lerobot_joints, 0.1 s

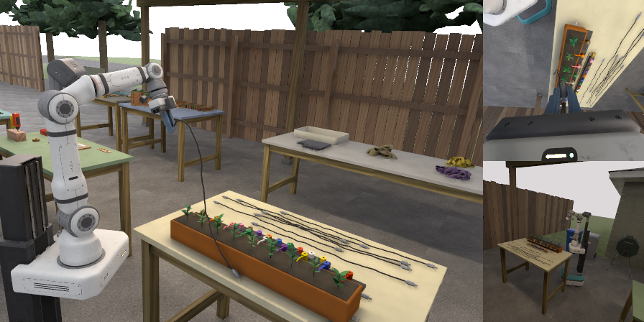R joints -55 -11 90 -22 92 70, 331 238 511, 38 -10 -92, 30 95 2, 14. Torso joints 502. Base. Camera 722 -1124 816, -7 95 -29, 99 10 6
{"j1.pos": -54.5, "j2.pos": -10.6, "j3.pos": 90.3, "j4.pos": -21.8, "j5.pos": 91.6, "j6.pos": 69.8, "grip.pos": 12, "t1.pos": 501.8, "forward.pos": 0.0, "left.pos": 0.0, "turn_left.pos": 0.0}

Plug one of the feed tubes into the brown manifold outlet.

{"j1.pos": -60.5, "j2.pos": -10.5, "j3.pos": 83.9, "j4.pos": -28.3, "j5.pos": 96.4, "j6.pos": 68.8, "grip.pos": 0, "t1.pos": 501.8, "forward.pos": 0.0, "left.pos": 0.0, "turn_left.pos": 0.0}
